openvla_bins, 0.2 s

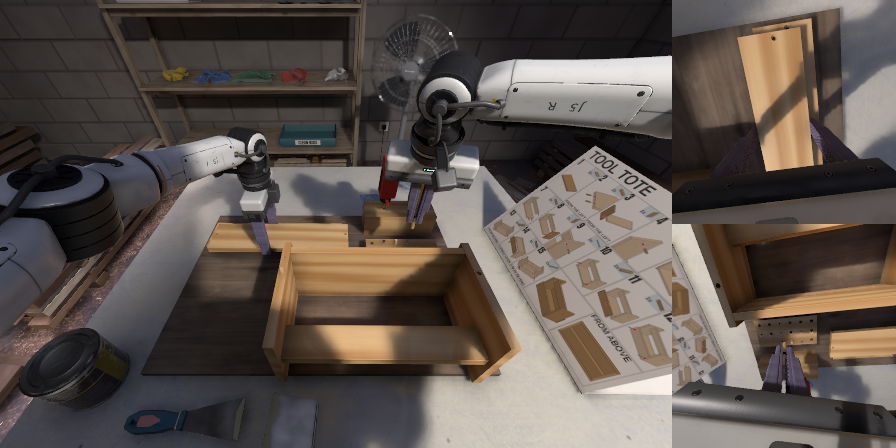R 159 -17 513, 10 54 83, -96 -16 22, 6. L -177 32 683, 0 73 68, 0 -68 73, 90. Base. Head 0 43. Camera 529, 0 -73 -68

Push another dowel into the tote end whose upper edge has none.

152 133 96 128 137 135 0 128 128 128 128 128 128 158 128 128 128 128 128
